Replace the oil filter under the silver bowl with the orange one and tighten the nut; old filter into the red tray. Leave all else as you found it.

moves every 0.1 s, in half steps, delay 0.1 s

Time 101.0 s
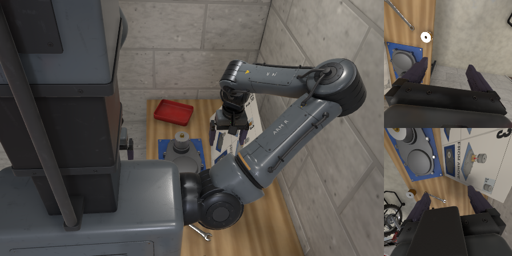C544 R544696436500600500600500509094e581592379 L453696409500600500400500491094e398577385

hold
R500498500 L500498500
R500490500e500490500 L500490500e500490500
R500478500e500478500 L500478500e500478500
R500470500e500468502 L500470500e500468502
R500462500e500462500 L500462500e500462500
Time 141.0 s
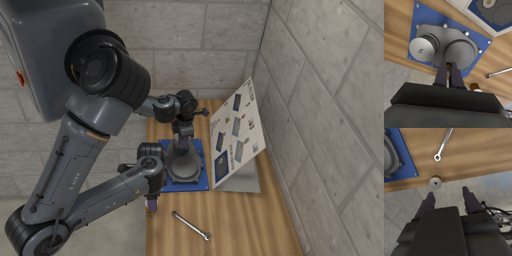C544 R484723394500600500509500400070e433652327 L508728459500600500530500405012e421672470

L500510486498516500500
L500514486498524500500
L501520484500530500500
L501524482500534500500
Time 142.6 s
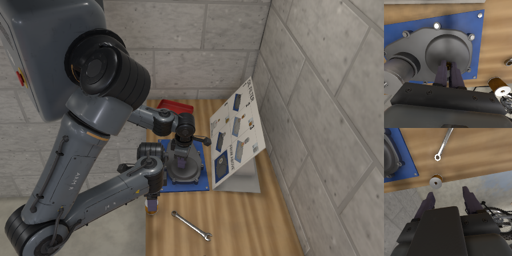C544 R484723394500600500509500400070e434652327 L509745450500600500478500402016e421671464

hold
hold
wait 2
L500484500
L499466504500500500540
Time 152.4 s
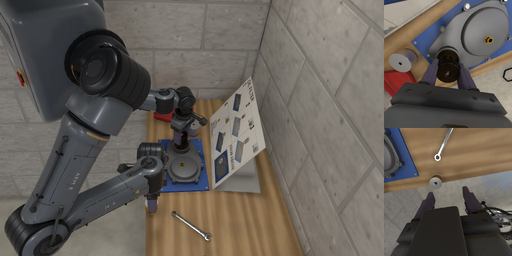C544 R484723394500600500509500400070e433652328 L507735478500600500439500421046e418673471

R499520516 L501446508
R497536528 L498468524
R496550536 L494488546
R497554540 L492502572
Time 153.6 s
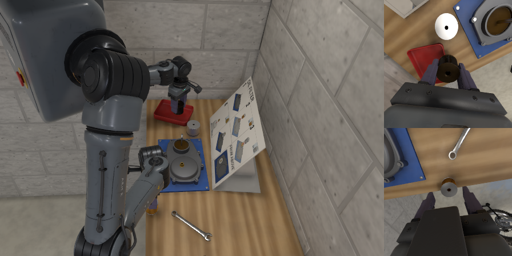C544 R483740407500600500509500400070e466660324 L502730521500600499437499422047e422671481

L490546569e515490531
L494542544
L496530524
L501516508
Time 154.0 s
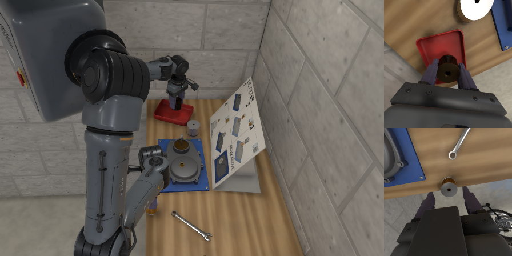C544 R483740407500600500509500400070e466660324 L500739536499600500436500423047e426669488

L500504502
hold
hold
R496516499500500500496 L500514500
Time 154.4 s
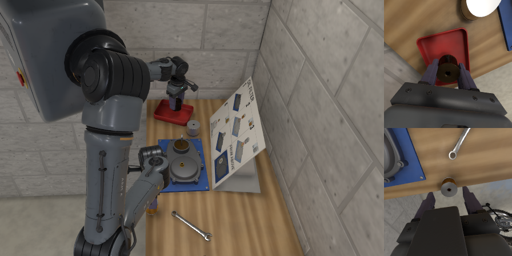C544 R483740407500600500509500400070e466660324 L500741537500600500436500423047e426668488

R492532499 L500530500
R496546497 L502540500
R498556498e549504509 L500544500
R500546500e535504510 L500536500
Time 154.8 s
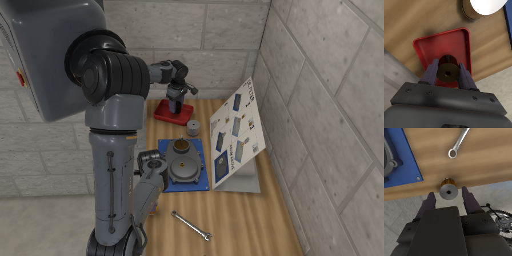C544 R482747407500600500509500400066e473660324 L500747537500600500436500423047e428668489

R500530500e517502509 L500522500
R498514500e507502505 L500508500
Re502502500 L500502500
hold
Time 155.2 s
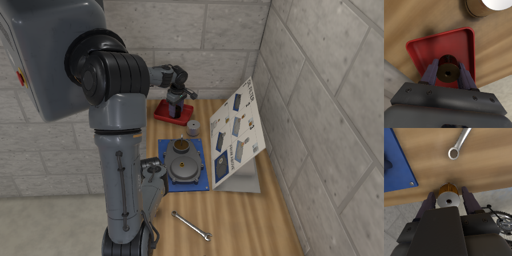C544 R482754407500600500509500400066e478661326 L500753537500600500436500423047e429667490

R500500500500500500479 L500500500500500500517
hold
hold
hold
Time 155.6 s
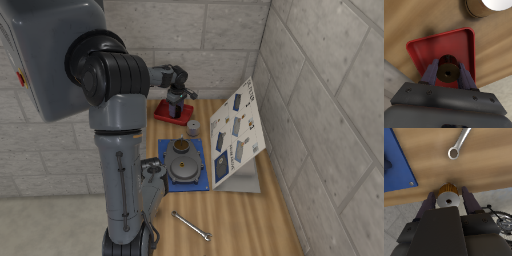C544 R482754406500600500509500400066e478661326 L500753537500600500436500423047e429667490

hold
hold
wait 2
R500486500 L500486500
R500470502 L500468500500500500513
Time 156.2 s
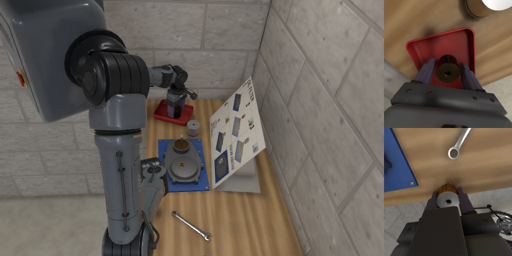C544 R482754406500600500509500400046e478661326 L500753537500600500436500423064e429667490

R503452509 L500446500
R506438521 L500428500
R515436543 L500420500
R524440563 L500424500
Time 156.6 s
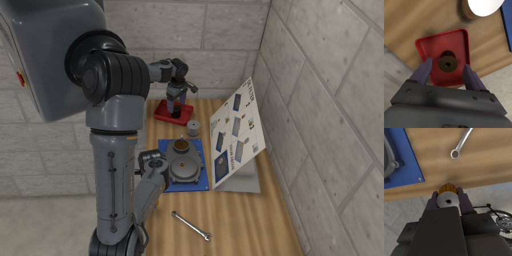C544 R482744409500600501509501400046e470661326 L500741537500600500436500423077e426669488

R527448578 L500442502
R530454584 L500464500
R533460589 L500484500
R533466591
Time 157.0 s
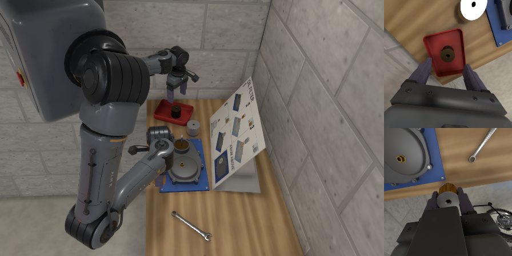C544 R488732425500600500509500400046e454669345 L500728537500600500436500423077e424669488

R533474591
R533480593
R532484595
R532488595
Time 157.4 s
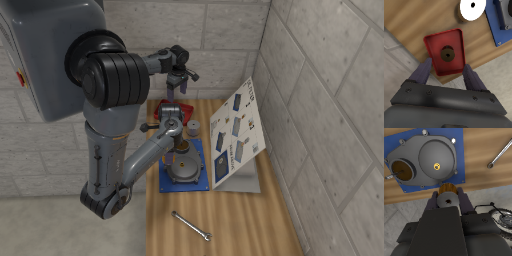C544 R496726445500600500509500400046e458674367 L500728537500600500436500423077e424669488

R533492593
R533492591
R529494580
R523496567
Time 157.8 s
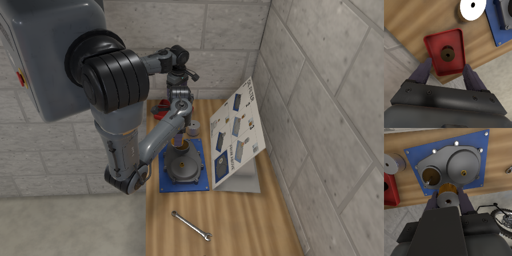C544 R503724466500600500509500400046e470674385 L500728537500600500436500423077e424669488

R516500547
R509500530
R504500513
hold
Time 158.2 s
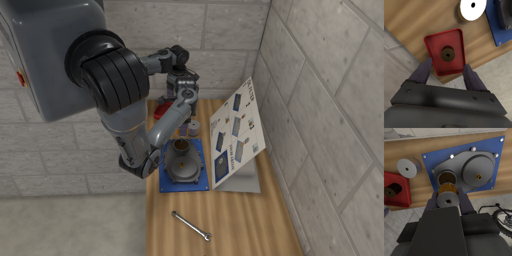C544 R507723478500600500509500400046e476672395 L500728537500600500436500423077e424669488

hold
R498508498
R498516498
R500522498
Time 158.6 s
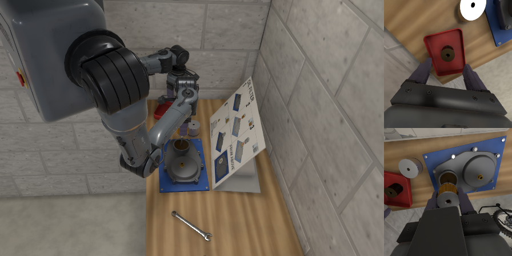C544 R507724478500600500509500400046e477672395 L500728537500600500436500423077e424669488

R500526500
R500538502
R500548502e526496500
R500552500
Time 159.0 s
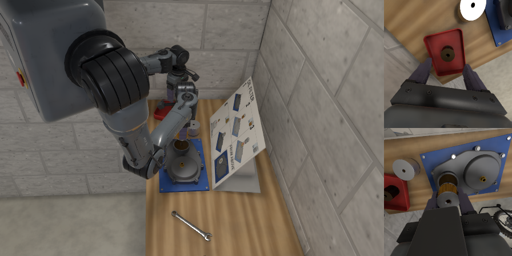C544 R507731478500600500509500400046e479672394 L500728537500600500436500423077e424669488

R500550498
R500540498
R500524500500500500518
R500510502
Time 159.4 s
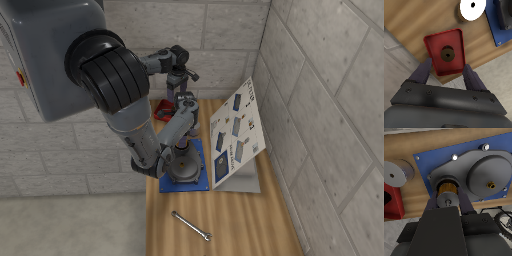C544 R507741478500600500509500400046e484671394 L500728537500600500436500423077e424669488

R500502500
hold
hold
hold
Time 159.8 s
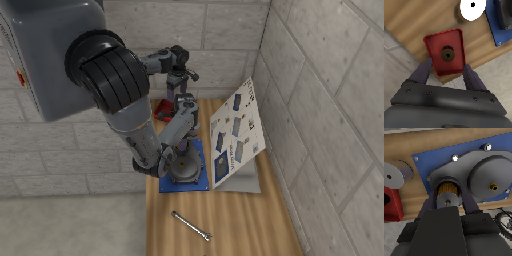C544 R507743478500600500509500400064e485671394 L500728537500600500436500423077e424669488

hold
hold
R500484500
R500464502
R500444502
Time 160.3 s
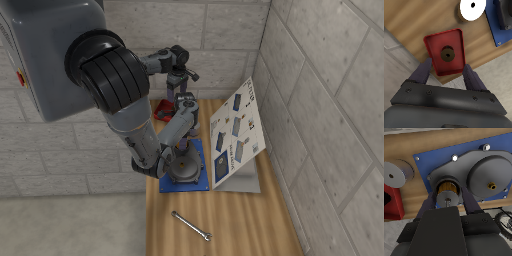C544 R507740478500600500509500400064e484671394 L500728537500600500436500423077e424669488

R500434498500500500466
R501446484
R502464468 L502500498
R504484444 L508504487
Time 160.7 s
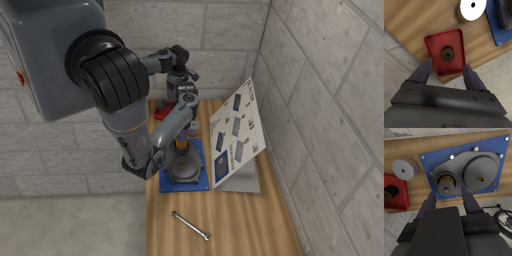C544 R507728476500600501509501400064e478672393 L500728537500600500436500423077e424669488

R505496422 L519510475
R508502404 L532518457
R507502400 L545524441
R508500398e445500444 L552528432
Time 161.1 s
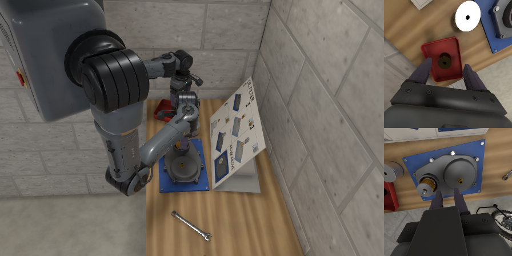C544 R509726457500600501509501400030e469674382 L506731530500600500436500423077e426669486

R508500398 L553530428
R506504406 L552528432
R507508414 L545526439
R505510438 L534518455
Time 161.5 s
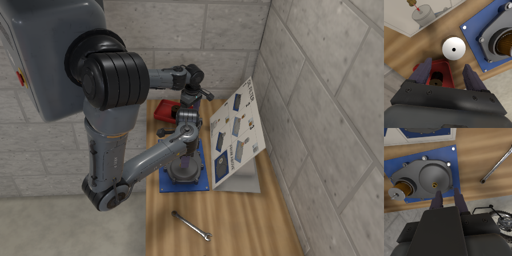C544 R510727435500600500509500400030e457674370 L517737514500600500436500423077e433666483

R503510460498504500500 L521510471
R503510470498512500500 L510504490
R502512468500520500500
R503518460500528500500 L500500500
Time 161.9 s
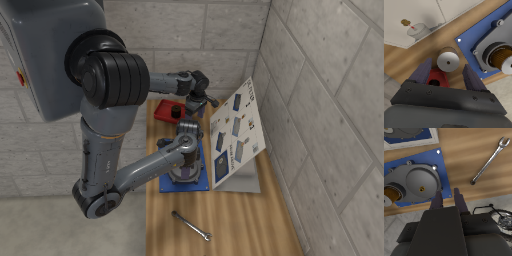C544 R511729426500600500503500400030e452672363 L521739509500600500436500423077e438664481

R502524454500532500500
R504528452500534500500
R504532452500536500500
R502532452500536500500
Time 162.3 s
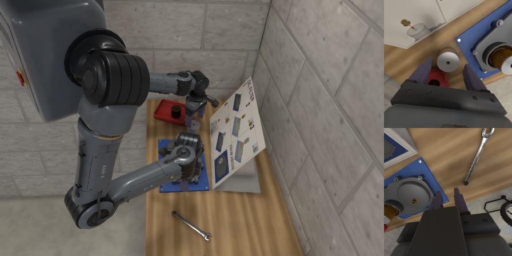C544 R511735416500600500478500403030e450671356 L521739509500600500436500423077e438664480

R502532452500534500500
R504532452500534500500
R504532452500534500500
R504530456500532500500
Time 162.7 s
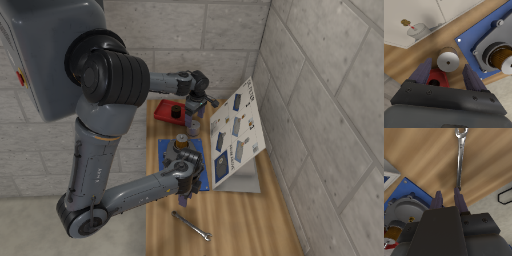C544 R512742405500600500452500412030e448668348 L521739509500600500436500423077e438665480

R503526460500530500500
R503518472500522498500
R499512482500514500500
R500506490500506500500
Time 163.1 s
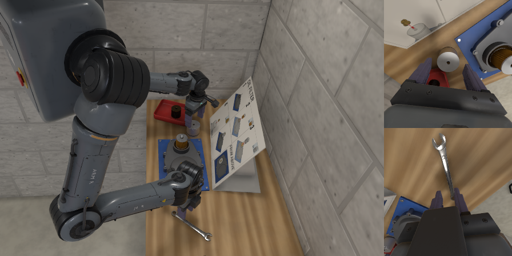C544 R512747397500600500436500423030e445666346 L521739509500600500436500423077e438665480

hold
hold
hold
L498516500
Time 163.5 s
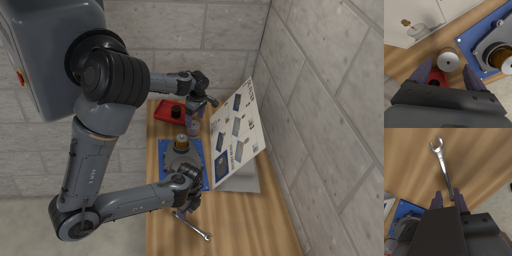C544 R512748396500600500434500424030e444666345 L521739509500600500436500423077e438665480

L498534500e503498505
Re507502495 L498550498e509494508
L500556500
L502546498
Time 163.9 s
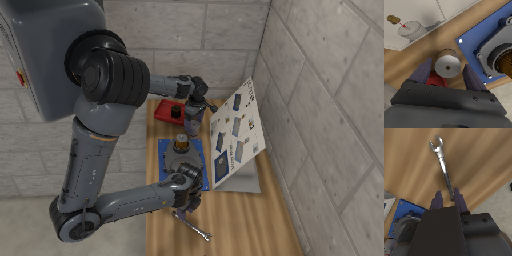C544 R512748396500600500435500424030e445666345 L520748509500600500436500423077e439664481

L500530500
L498516502
hold
hold
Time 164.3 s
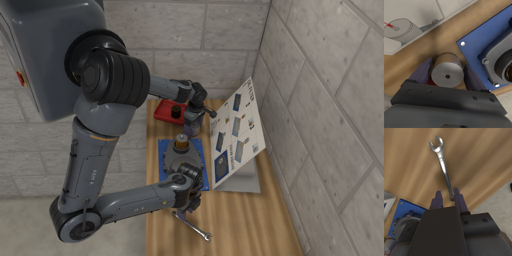C544 R512748396500600500435500424030e445666345 L521754509500600500436500423077e443662482

L500500500500500500480
hold
hold
hold
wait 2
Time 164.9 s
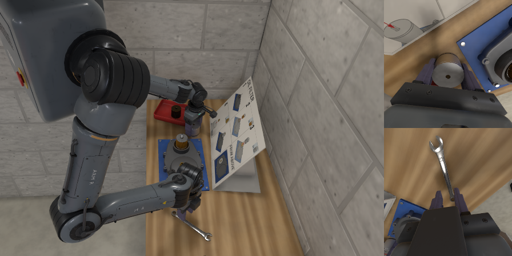C544 R512748396500600500435500424030e445666345 L521754509500600500436500423060e443661482

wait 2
L500488500
L500474500
L500456500
L500438500
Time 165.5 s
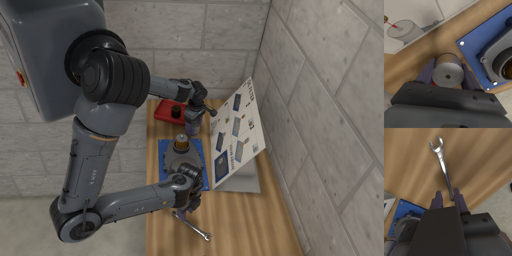C544 R512748396500600500435500424030e445666345 L521751509500600500436500423060e441663482

L500422500
L498414498
L495422485
L485440467
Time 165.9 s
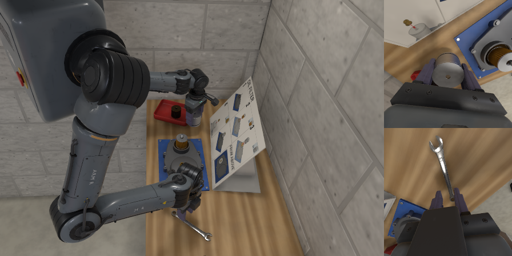C544 R512748396500600500435500424030e445666345 L521735509500600500436500423060e436666481

L477460445500498500500
L470476428500496500500
L467486419500496500500
L467492419498496502500
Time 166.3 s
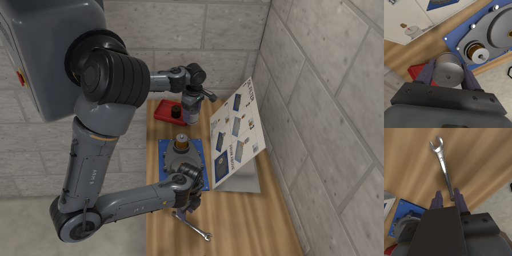C544 R512748396500600500435500424030e445666345 L516724497501600500437501422060e427670478

L470496428
L476498441
L483500458500500500500
L490500474
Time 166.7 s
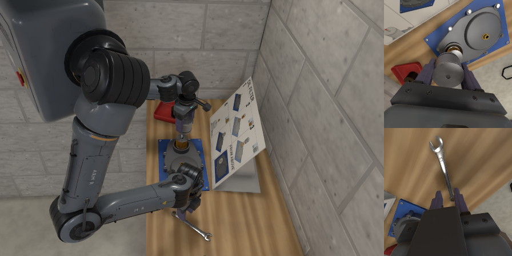C544 R512748396500600500435500424030e445666345 L509723481500600500439500421060e419672475

L496498489
L498500498
hold
L500500500
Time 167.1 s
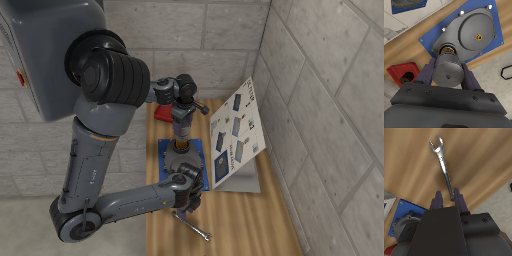C544 R512748396500600500435500424030e445666345 L507723478500600500439500421060e418673474

L500502500
L500512500
L500528500
L500544500
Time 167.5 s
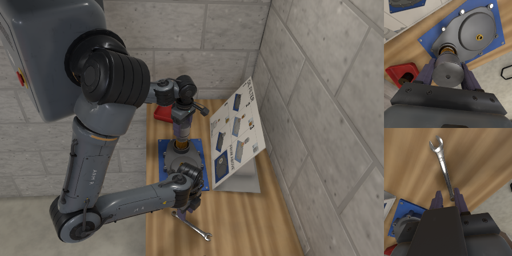C544 R512748396500600500435500424030e445666345 L507726478500600500439500421060e418673474

L500554500
L500548500
L500536500
L500528500
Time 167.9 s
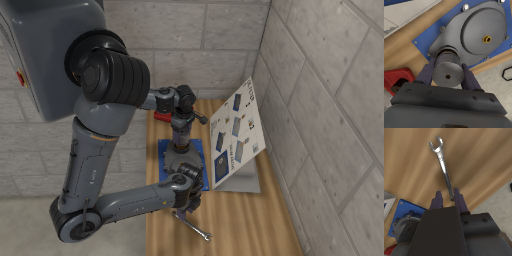C544 R512748396500600500435500424030e445666345 L507736478500600500439500421060e418672471

L500522500
L500520502
L500518502500500500514
L500510500
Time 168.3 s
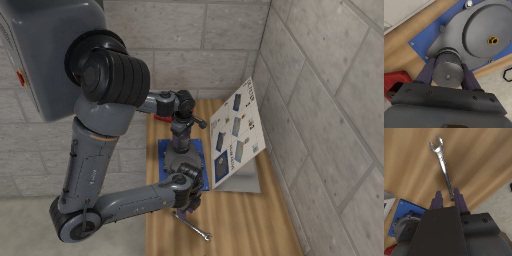C544 R512748396500600500435500424030e445666345 L507742478500600500439500421060e419672469

hold
hold
hold
hold
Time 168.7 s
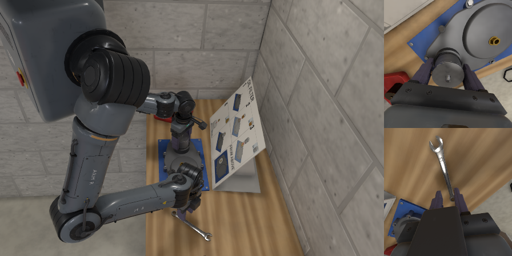C544 R512748396500600500435500424030e445666345 L507742478500600500439500421074e419672469

hold
hold
L500486500
L500468500
L500450500
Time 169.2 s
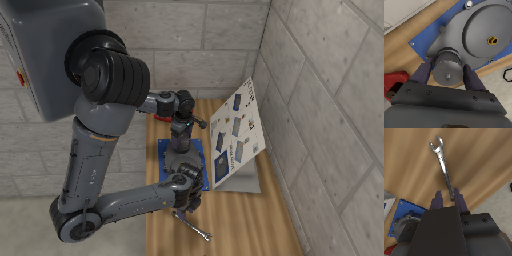C544 R512748396500600500435500424030e445666345 L507740478500600500439500421074e419672469

L500440500
L500460500
hold
L500500500500500500460
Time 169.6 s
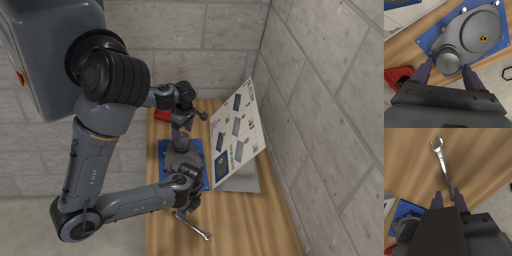C544 R512748396500600500435500424030e445666345 L507731478500600500439500421074e418673472

L501490494500500500460
L501478482500500500460e494502501
L503482462500500500460e495500495
L502496441500500500472
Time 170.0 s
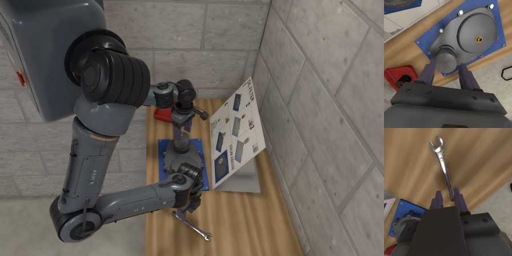C544 R512748396500600500435500424030e445666345 L507728476500600500439500421056e417673472

L505504438
L503508450
L502508468500496500500
L501508480500492500500
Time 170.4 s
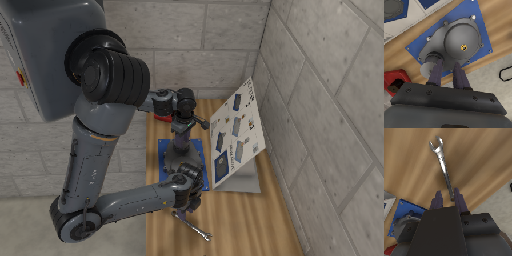C544 R512748396500600500435500424030e445666345 L508729463500600500439500421028e418672470

L501510482500484500500
L502514476500476500500
L501518470500470500500
L502522468500466500500
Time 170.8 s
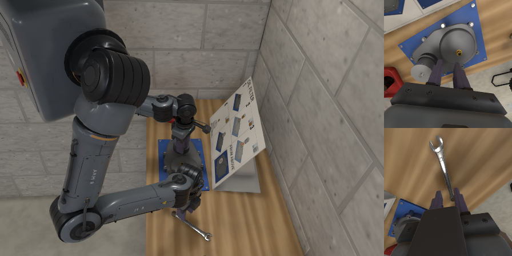C544 R512748396500600500435500424030e445666345 L508731458500600500452500413028e419672469

L502524468500468500500
L501522470500472500500
L502518478500478500500e502500490
L500512486500486500500
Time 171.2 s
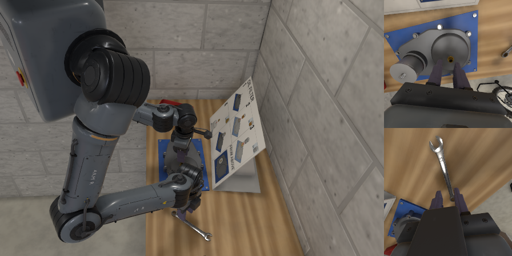C544 R512748396500600500435500424030e445666345 L508736452500600500471500404028e421671465

L499506494500492500500
hold
hold
hold
hold
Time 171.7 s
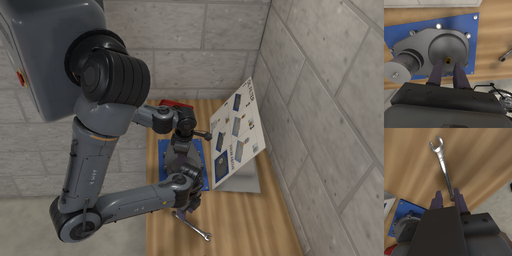C544 R512748396500600500435500424030e445666345 L508738450500600500478500402028e421671464

hold
Le495502505
L500502500
L500516500
L500528500
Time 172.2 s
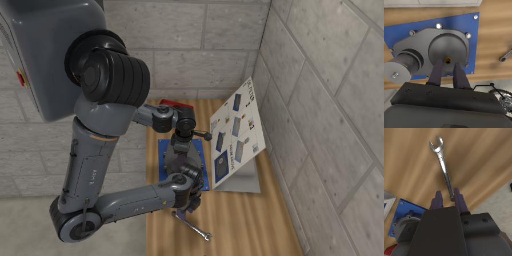C544 R512748396500600500435500424030e445666345 L508738450500600500478500402028e421672465

L498532500
L500526500e500500502
L500514500e499500506
L500506502
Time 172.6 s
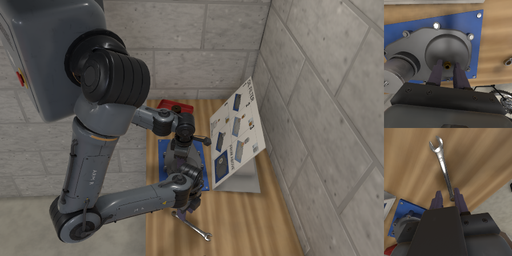C544 R512748396500600500435500424030e445666345 L508745450500600500478500402028e421672464

hold
L500498498498500500472
L500498500
hold
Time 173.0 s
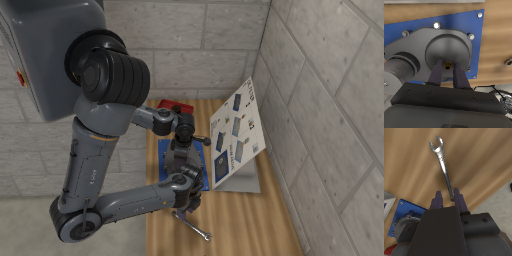C544 R512748396500600500435500424030e445666345 L508745450500600499478499402028e421671464

hold
hold
hold
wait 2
L500488500
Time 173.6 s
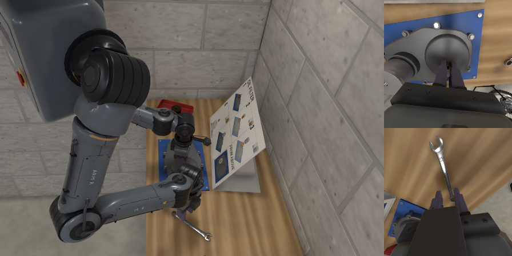C544 R512748396500600500435500424030e445666345 L508745450500600499478499402012e421671464

L500472500
L500454500
L500442502e501500506
L501444506e505500509
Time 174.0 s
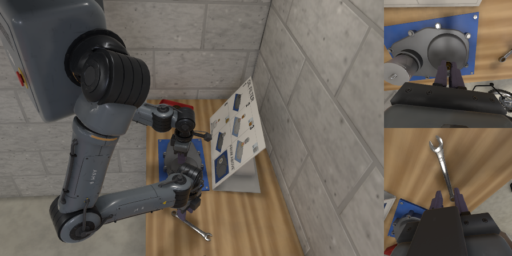C544 R512748396500600500435500424030e445666345 L508737450500600499478499402012e420672465

L499452508502500500500e505500515
L498470512502498500500e505498515
L500484510500494500500e505498507
L500488510500488500500
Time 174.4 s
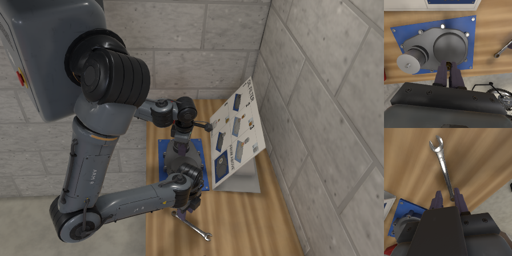C544 R512748396500600500435500424030e445666345 L508728452500600500479500402012e421672467

L500488514500482500500
L500488524500476500500
L498488532500470500500
L498490536500468502500e511498520
